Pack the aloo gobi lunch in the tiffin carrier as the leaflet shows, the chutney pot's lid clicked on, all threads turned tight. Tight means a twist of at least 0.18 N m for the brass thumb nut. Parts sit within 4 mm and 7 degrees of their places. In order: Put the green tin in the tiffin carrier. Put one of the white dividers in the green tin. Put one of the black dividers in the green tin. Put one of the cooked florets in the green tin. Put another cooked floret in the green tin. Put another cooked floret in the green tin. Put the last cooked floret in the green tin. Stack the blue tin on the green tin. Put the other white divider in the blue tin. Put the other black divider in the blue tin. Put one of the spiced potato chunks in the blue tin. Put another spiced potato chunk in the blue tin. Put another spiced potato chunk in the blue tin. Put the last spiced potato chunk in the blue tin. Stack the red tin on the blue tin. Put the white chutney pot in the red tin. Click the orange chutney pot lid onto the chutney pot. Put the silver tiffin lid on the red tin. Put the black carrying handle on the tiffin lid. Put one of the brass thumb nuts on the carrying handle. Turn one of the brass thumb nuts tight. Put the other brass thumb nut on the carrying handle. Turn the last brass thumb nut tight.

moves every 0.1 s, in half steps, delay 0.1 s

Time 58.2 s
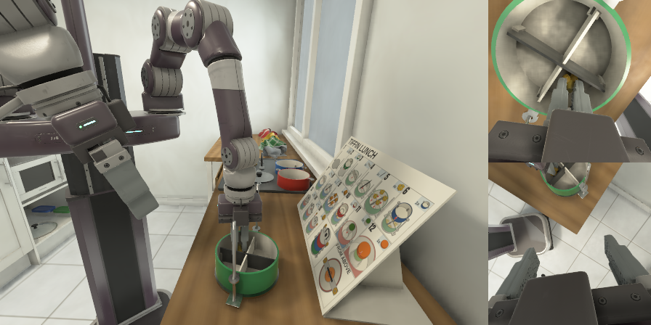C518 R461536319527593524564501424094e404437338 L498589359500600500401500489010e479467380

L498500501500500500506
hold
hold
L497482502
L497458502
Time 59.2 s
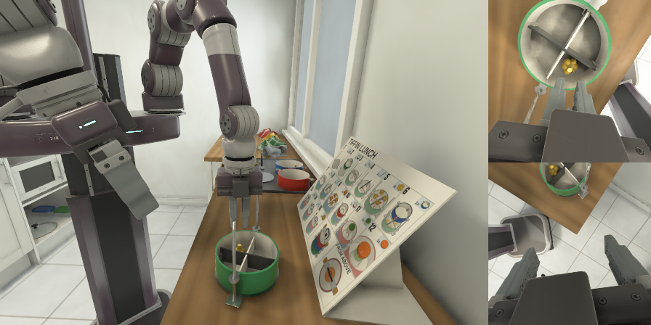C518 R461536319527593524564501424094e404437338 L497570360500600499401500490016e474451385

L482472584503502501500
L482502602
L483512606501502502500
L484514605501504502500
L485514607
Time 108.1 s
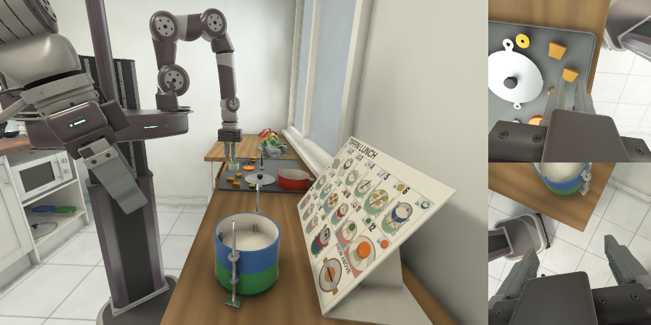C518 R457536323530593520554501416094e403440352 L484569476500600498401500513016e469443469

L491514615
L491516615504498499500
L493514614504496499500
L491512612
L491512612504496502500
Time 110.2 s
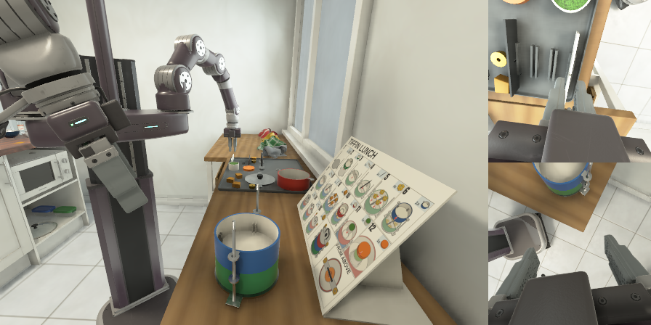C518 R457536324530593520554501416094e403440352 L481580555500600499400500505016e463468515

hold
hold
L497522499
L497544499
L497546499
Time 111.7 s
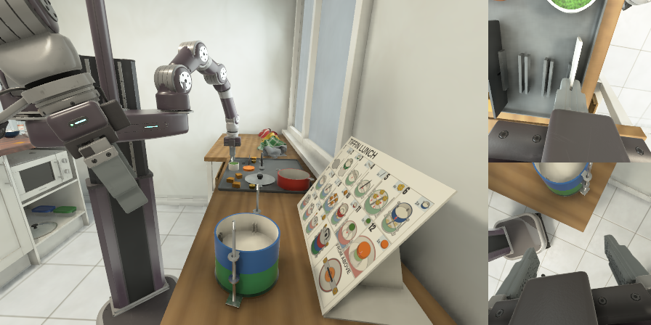C518 R457536323530593520554501416094e403440352 L481592554500600499400500505002e464478518

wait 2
L499468498
L499438491
L499426462500502500500
L503426433
L505442407498504501500
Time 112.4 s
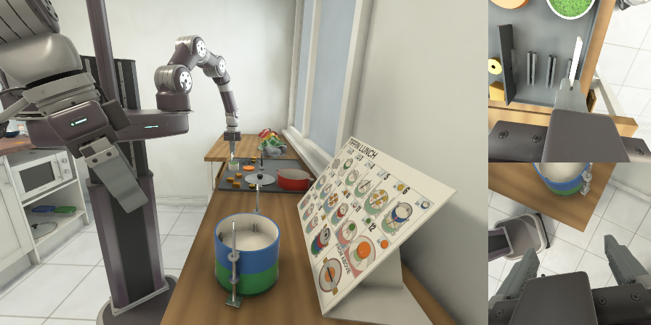C518 R457536324530593520554501416094e403440352 L481582551500600500400500505002e464468514

L506462395498504501500
L508472391497504499500
L506474392497504499500
L505474390497504499500
L504476388497504499500
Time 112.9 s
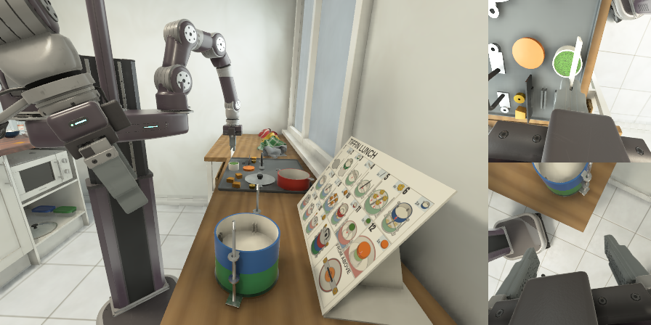C518 R457536323530593520554501416094e403440352 L484571524500600501400500508002e465451498

L504476388497504499500
L504474388497504499500
L505474390497504499500
L506476387496504501500
Re498500501 L504476388496504501500e508470437
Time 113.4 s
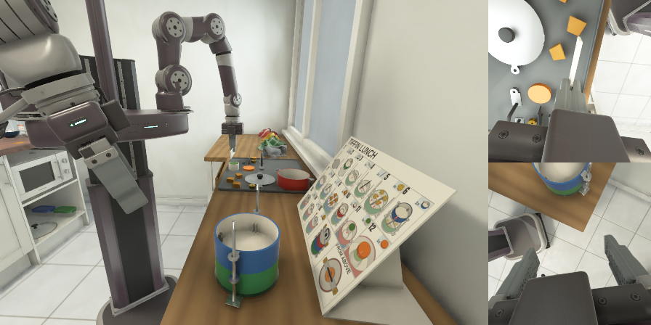C518 R457536323530593520554501416094e403440352 L486564494500600501401500512002e466441479

Re500502500 L504476391497504499500e514468439
Re500504500 L505474390497504499500e518468437
L505476390496504501500e509474436
Re500500500 L504476388496504501500e500480432
L504474388497504499500e488482433
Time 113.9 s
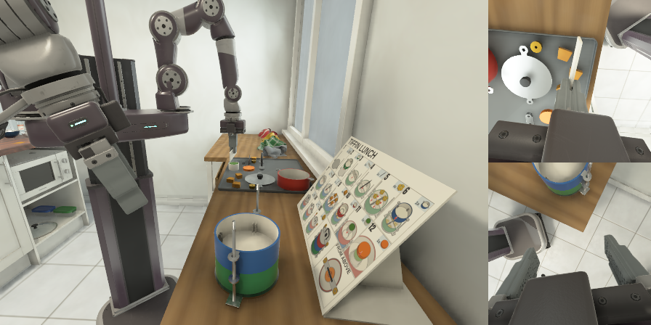C518 R457536323530593520554501416094e403440352 L488558465500600501401500515002e469433461

L504474388496504501500
L504474388496504501500
L504476388
L507476389497504502500
L505474390497504502500
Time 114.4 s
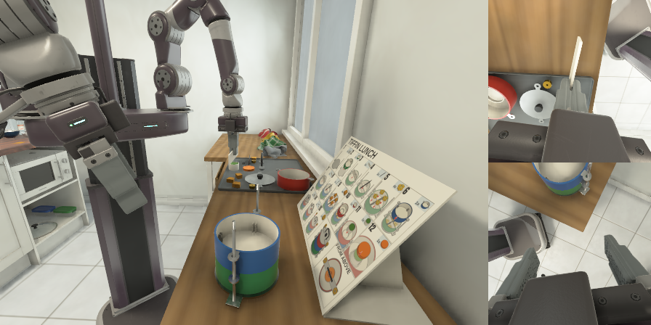C518 R457536323530593520554501416094e403440353 L490551435501600502402500519002e465429444

L504474388496504501500
L504476391496504501500
L504474391498504501500
L505474390498504501500
R498498501 L507474389497504499500
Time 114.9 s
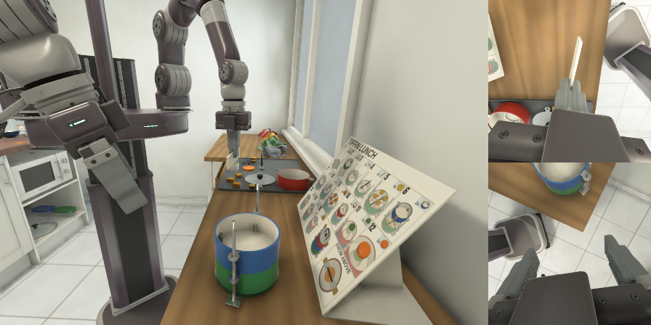C518 R457536323530593520554501416094e403440353 L492545405500600501403500522002e463429430

L508474391497504499500
L511474391498504501500
L514476392497504499500
L519476393497504499500
L526482396497504499500
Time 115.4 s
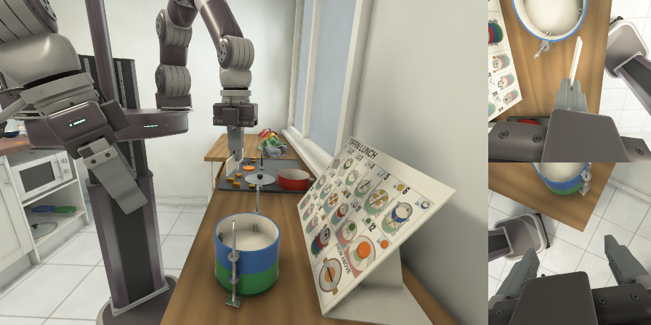C518 R457536323530593520554501416094e402440353 L495539375500600501403500526002e464434416

L528496399
L523538419497502499500
L516576446497502499500
L510596472
L502596492
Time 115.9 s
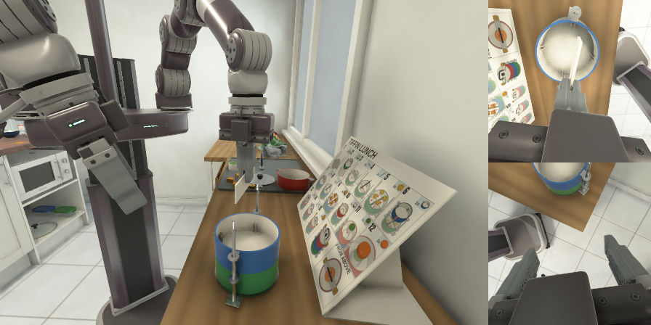C518 R457536323530593520554501416094e402440353 L502545352499600501404499528002e470450401

L498578501
L498552504
L498526501
L498506501
hold
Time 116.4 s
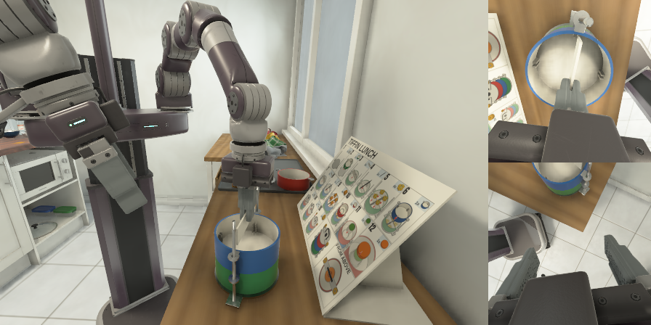C518 R457536323530593520554501416094e402440353 L502563351500600500404500528002e472462396

hold
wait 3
L499496503
hold
hold
hold
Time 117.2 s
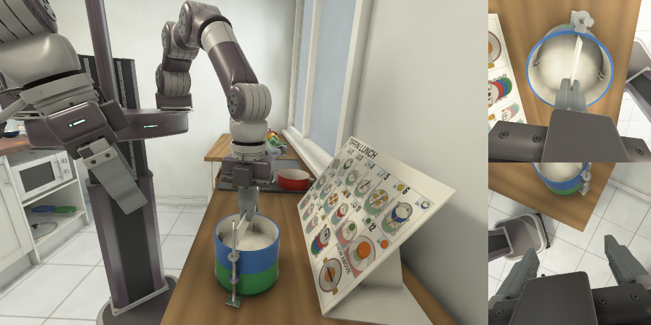C518 R457536323530593520554501416094e402440353 L502563351500600500404500528002e472462397

L499516503
L499532503
L499534503
L498530501
L497522502
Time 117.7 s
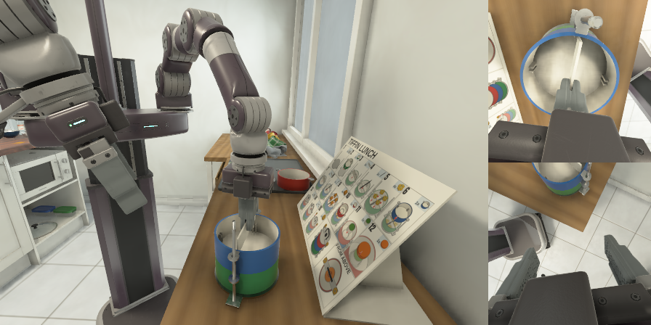C518 R457536323530593520554501416094e402440353 L503570351500600500404500528002e473466395

L498516504
hold
L499506503500502500500
hold
hold
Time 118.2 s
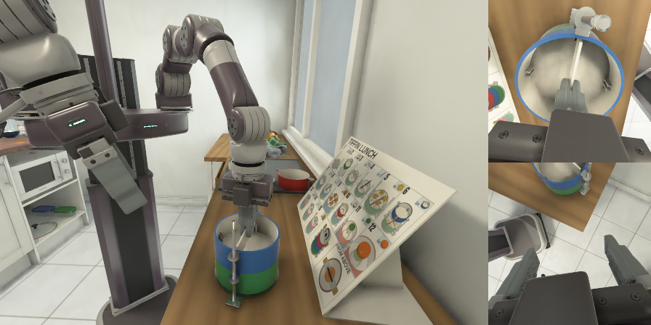C518 R457536323530593520554501416094e402440353 L503573351500600501404500529002e474469395

L498510501
L497522502
L498522501
L498516501
hold
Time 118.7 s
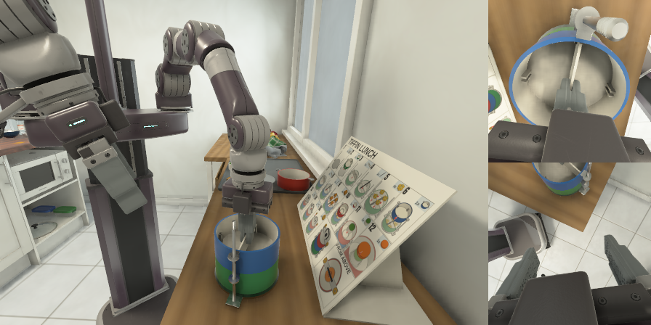C518 R457536323530593520554501416094e402440353 L502577351500600501404500529002e474472394

hold
hold
L499502503502500499511
hold
hold
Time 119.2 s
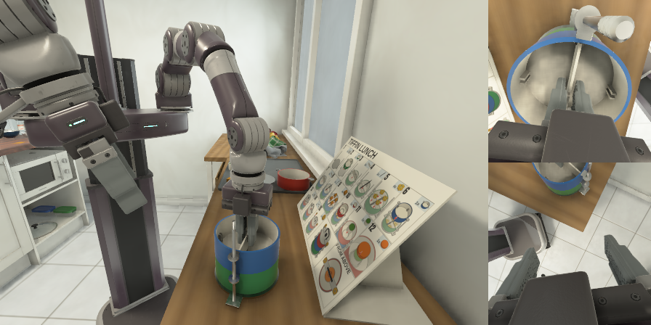C518 R457536323530593520554501416094e402440353 L502578351500600500404500529013e474473394

L498496501500500500500
L497492502
L498468504
L498442504
L497420509
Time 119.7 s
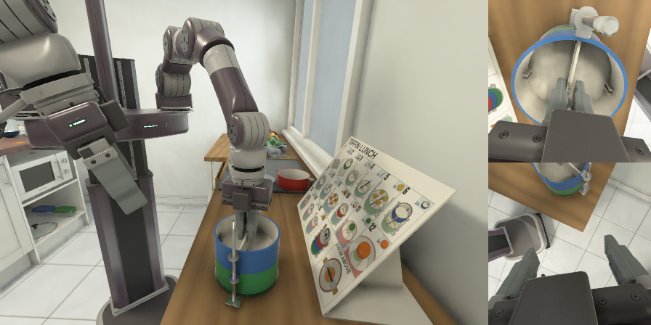C518 R457536323530593520554501416094e402440353 L502574351500600500404500529013e474470394

L491412523
L483426553501498502500
L473452581501496502503
L473480598
L476502608503496501500
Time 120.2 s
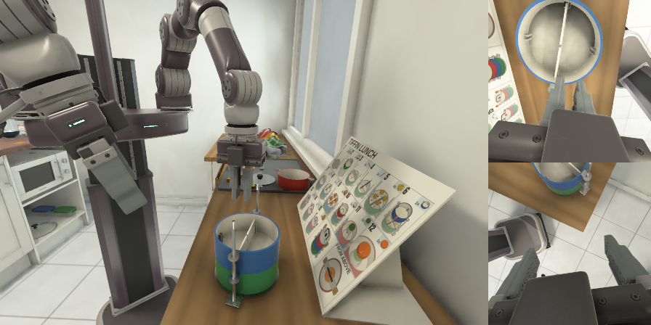C518 R457536323530593521554501416094e402440353 L498556364500600500404501527016e470451403

L483512611
L490512613501496502500
L497512613501496502500
L501512613502496499500
L503512611502496499500
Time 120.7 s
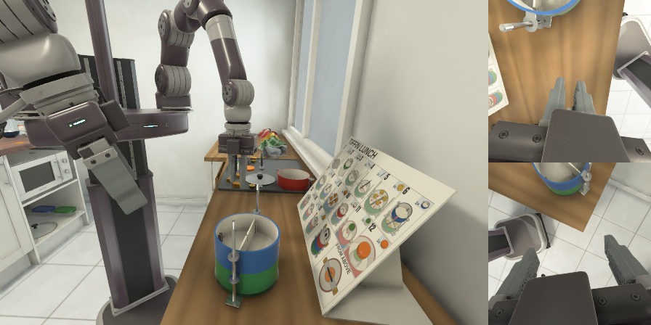C518 R457536323530593521554501416094e402440353 L496559394500600500403500524016e470441418

L504512613
L506514612503496501500
L506514612503496501500
L504512613502496499500
L504512613502496499500
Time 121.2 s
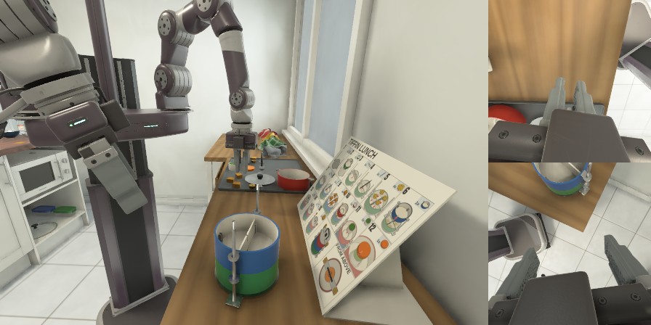C518 R457536323530593520554501416094e402440353 L498563424500600500402500521016e476439433

L504512613
L506512612502496499500
L506512612
L504512613503496501500
L504512613503496501500
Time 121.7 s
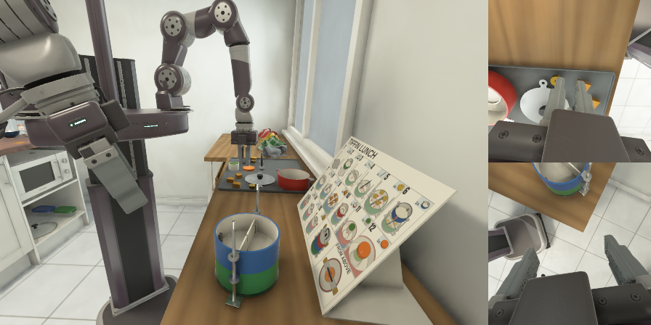C518 R457536323530593520554501416094e403440353 L499567454500600499402500518016e482441452

L504512613502496499500
L504512613502496499500
L503512611504496499500
L504512613504496499500
L504512613503496501500
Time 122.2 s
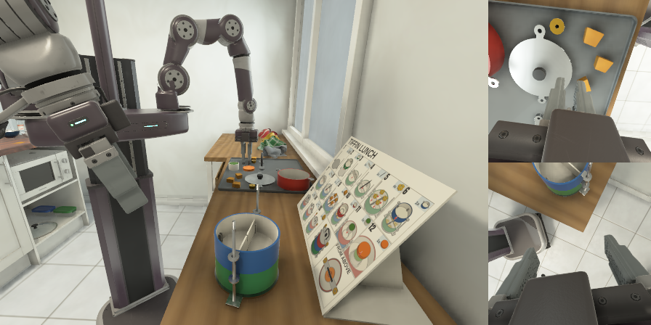C518 R457536323530593520554501416094e403440352 L501570484500600499401500514016e484445474

L504512613503496501500
L503512611503496501500
L503512611
L504512613503496498500
L504512613503496498500
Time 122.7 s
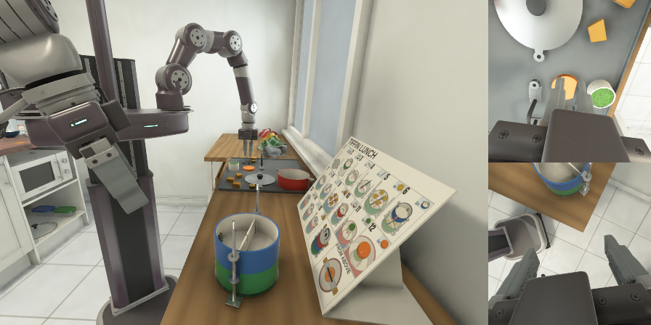C518 R457536323530593520554501416094e403440352 L503574514500600499401500511016e482452494

L503512611503496501500
L503512611503496501500
L506512612503496501500
L505510608502496499500
L502510600502496499500
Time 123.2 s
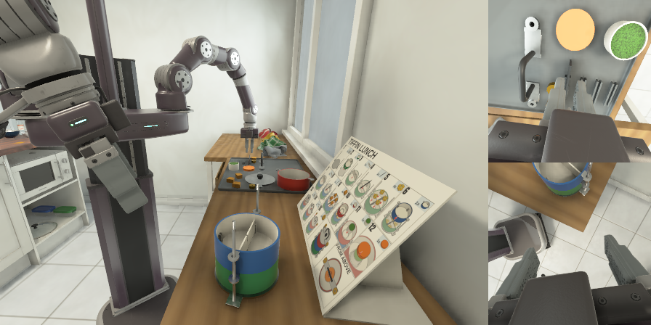C518 R457536323530593520554501416094e403440352 L505578544500600499400500507016e479464509

L502508578
L502506552
L499502527
L498500508
hold
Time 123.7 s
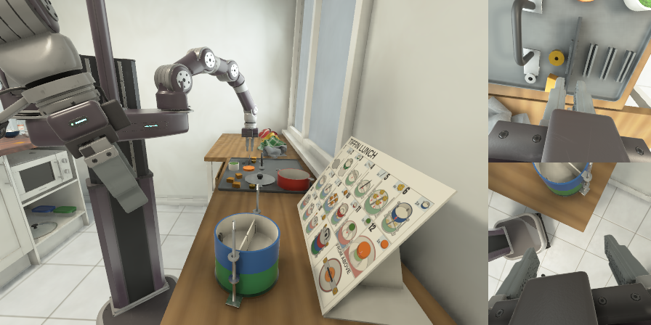C518 R457536324530593520554501416094e402440352 L506580559500600499400500506016e478474517

hold
hold
hold
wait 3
L496520498500506500500
L493542497500510500500
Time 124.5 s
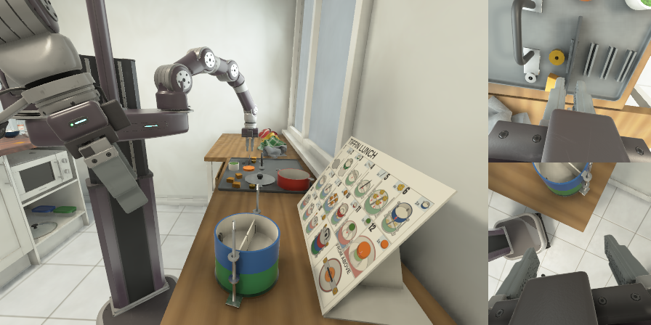C518 R457536323530593520554501416094e403440352 L506581559500600500400500506016e478474517

L494546499500508500500
L497538499
L497530499502502499500
L497520499
hold
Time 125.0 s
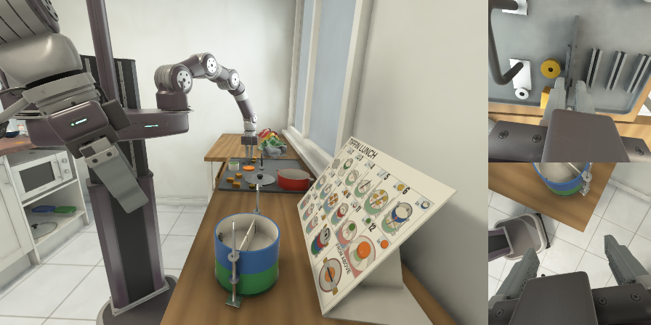C518 R457536324530593520554501416094e403440352 L505592559500600500401500512016e478484519

hold
hold
L499500498500500500484
hold
L497498499
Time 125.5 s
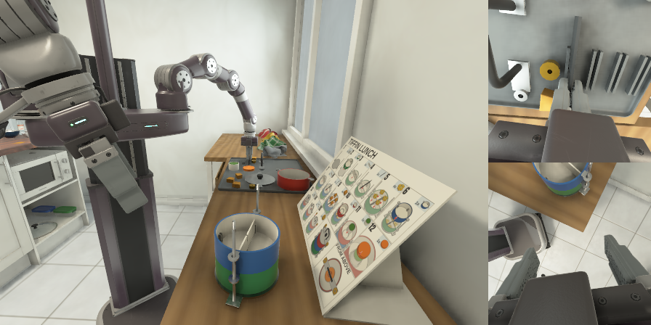C518 R457536323530593520554501416094e403440352 L506592559500600500401500511003e478485519

hold
hold
hold
L494468499
L494436495
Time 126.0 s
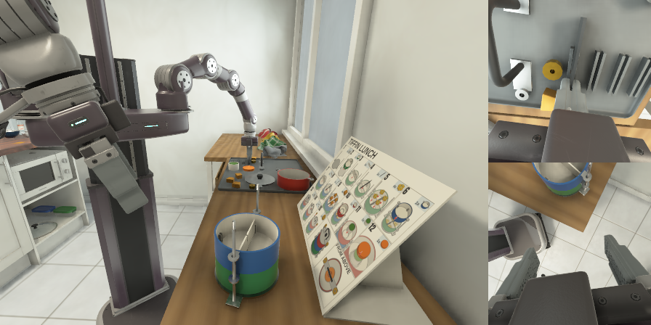C518 R457536323530593520554501416094e402440352 L506592559500600500400500509002e478484519

L497408481500502500500
L495394457498498501500
L492410428497492499500
L493448408496484501500
L495470397497480502500
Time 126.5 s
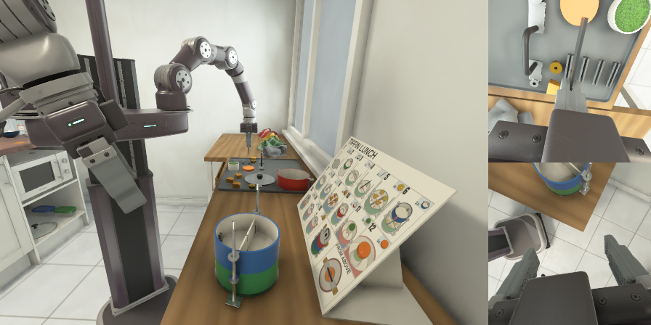C518 R457536323530593520554501416094e402440352 L504570547501600501400501504002e477462512

L493478394498478501500
L491480390498478501500
L489478387497478499500
L489478387497480499500
L490480389497480499500e498468436
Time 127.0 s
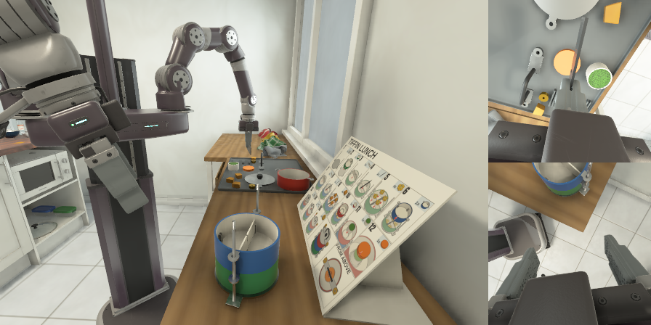C518 R457536323530593520554501416094e403440352 L503564518500600501401501484002e477447496

L491482390498478501500e496472433
L491480390497478502500
L491480390496478501500
L491480390497480499500
L490480389497480499500
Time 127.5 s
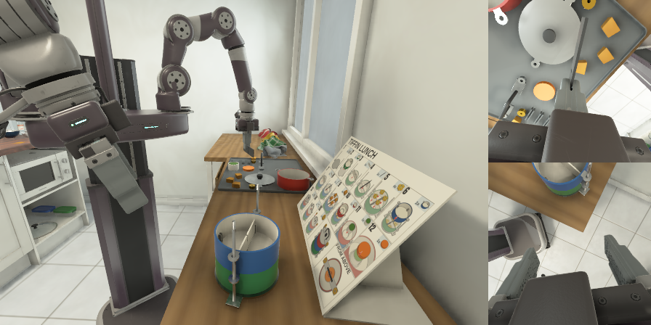C518 R457536323530593520554501416094e402441353 L501559488500600501407500464002e476438477

L490480389497478499500
L491480390497478499500
L490480393496480501500
L490480389496478501500
L491480390497478499500
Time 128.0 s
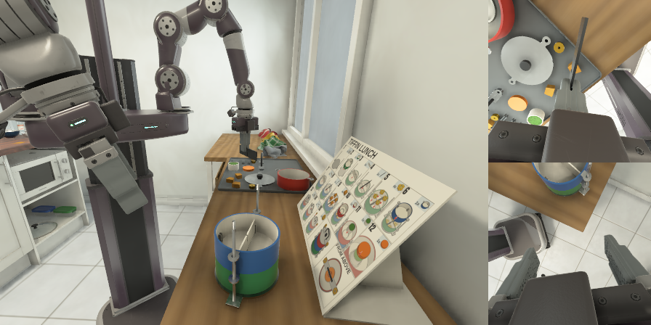C518 R457536323530593520554501416094e402441353 L499554458500600501415501447002e473433459

L491480390497480499500
L490480389496480501500
L491480387496478501500
L491480390496478501500
L490480389496478501500
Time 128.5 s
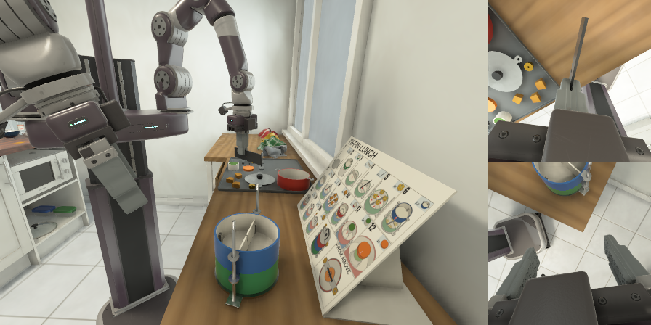C518 R457536323530593520554501416094e402441353 L498549429500600502428501431002e468430442

L491480390497480502500
L491480390498480501500
L491480390497478499500
L491480390496478501500
L492480389496478501500
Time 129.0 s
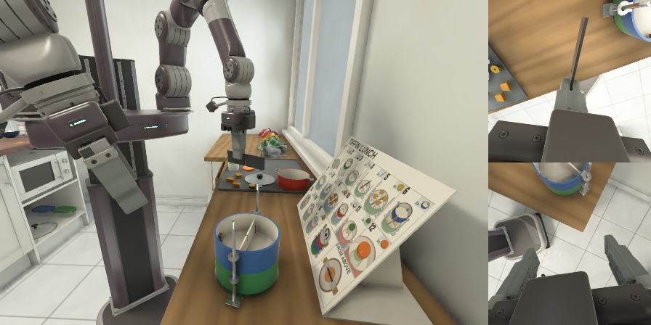C518 R457536323530593520554501416094e402441353 L496544399500600502443502418002e465431428

L494482388497478499500
L495484390498480501500
L501488391498480501500
L505496393497478499500
L508522401497480499500
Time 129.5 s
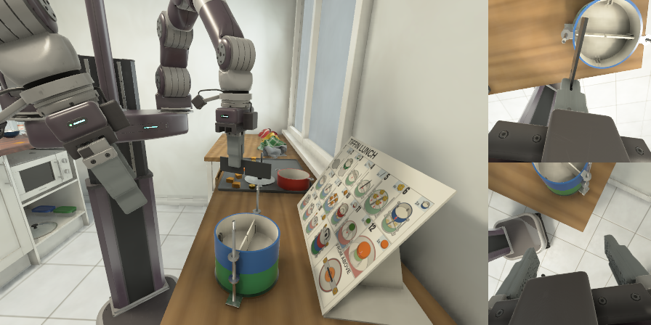C518 R457536323530593520554501416094e402441353 L495541369500600502461502408002e465437413

L507550413497484499500
L503576445497490499500
L501588473497494499500
L502572492
L500550500
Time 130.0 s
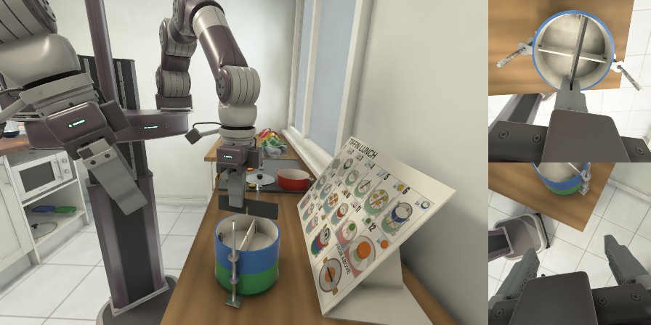C518 R457536323530593520554501416094e402440353 L497558353499600502471502404002e469455398

L499526503
hold
hold
L498498501
L498500501
L498514501499500498500
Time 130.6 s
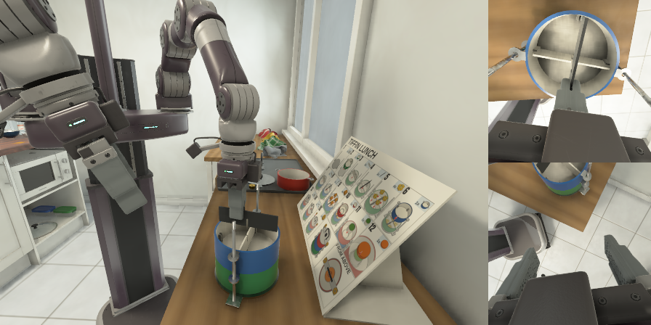C518 R457536323530593520554501416094e402440353 L497563352500600501471501404002e470459397

L498526501
L498526501
L498520501
L498516504
L499514503
